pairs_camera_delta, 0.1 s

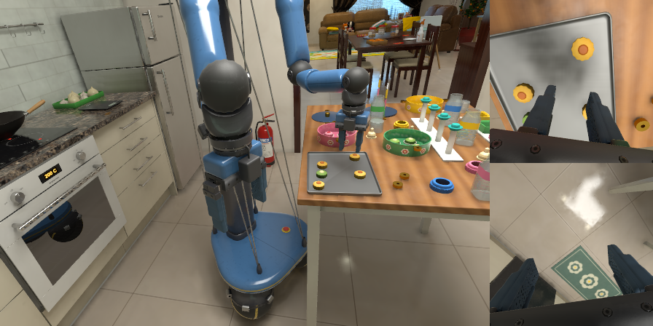R -8 83 515, 10 87 48, 68 -41 61, 94. L 353 -53 942, 10 87 48, 85 18 -50, 43. Base. Camera 519, -10 -87 -48

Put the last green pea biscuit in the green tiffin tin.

L: position x=-45 y=+16 z=-17 rotation rx=-0.1 ry=-0.1 rz=+0.3 | base forward=+0 left=+0 turn_left=+0.0
